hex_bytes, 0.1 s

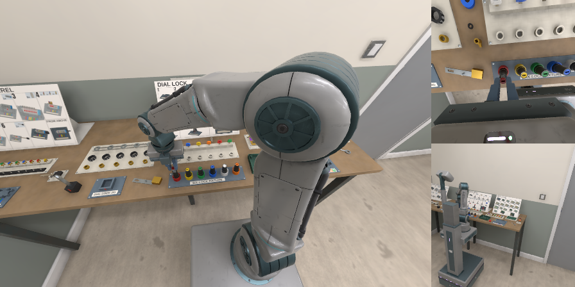R -168 470 323, 0 100 1, 99 0 13, 13. Base. Head -7 46. Camera 562, 0 72 69, 100 0 0

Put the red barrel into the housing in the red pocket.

7FD800837800800800FFF800800800800800
